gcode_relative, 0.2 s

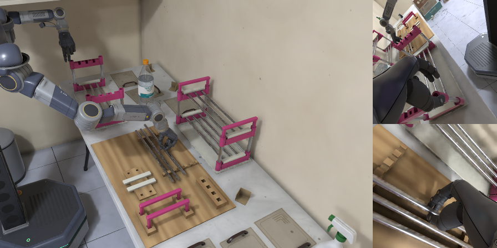R 634 -361 782, -27 0 -96, 96 0 -27, 9, tips 15 33 124, 24 57 126, 7 58 125, -10 40 59, -21 40 54. L 377 370 983, 0 0 -100, 6 100 0, 38, tips 15 -20 125, 24 -73 126, 6 -73 125, -10 -40 66, -22 -39 60. Base. Camera 61 -1446 1868, 43 67 -61, 86 -50 6

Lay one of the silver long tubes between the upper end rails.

T1 G91 G1 X-4.6 Y18.7 Z36.2 A0.0 B0.2 C0.0 S0.0
T1 M100 (little) -0.2 0.7 -1.5
T2 G91 G1 X0.0 Y0.0 Z0.0 A0.0 B0.0 C0.0 S37.2
